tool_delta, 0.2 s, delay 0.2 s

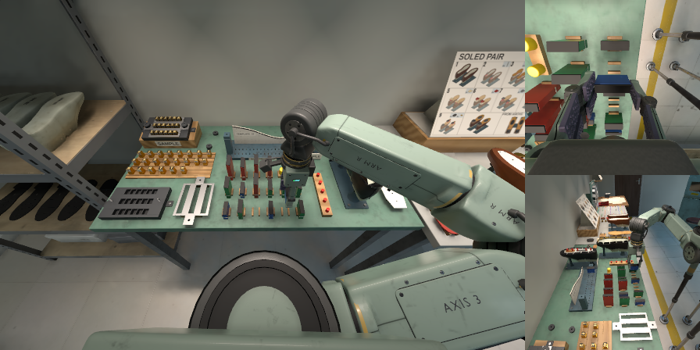R 77 437 289, 0 100 0, 1 0 -100, 49. Base. Head 1 50. Camera 544, 0 77 64, 100 0 0

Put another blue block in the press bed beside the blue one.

R505429457500500500495 B500500500
